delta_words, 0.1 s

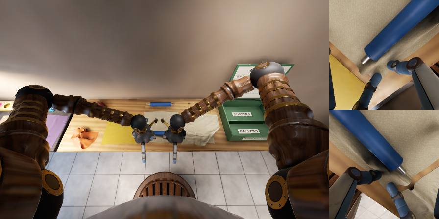R 65 853 316, 0 100 4, 100 0 0, 23, tips 0 -21 179, 146 0 158, 0 21 178, -146 0 157. L -130 853 317, 1 100 5, 100 -1 0, 24, tips 0 22 179, 146 0 158, 0 -21 179, -145 0 158. Base. Head 0 56. Camera 872, 0 83 56, 100 0 0

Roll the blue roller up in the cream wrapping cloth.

R right 1 down 2 away 2 tipaway 0 open 4t500499501i500500500m501502502r500500500 L down 3 away 3 tipaway 0 open 5t500501501i500500500m501498501r498500498 B500500500
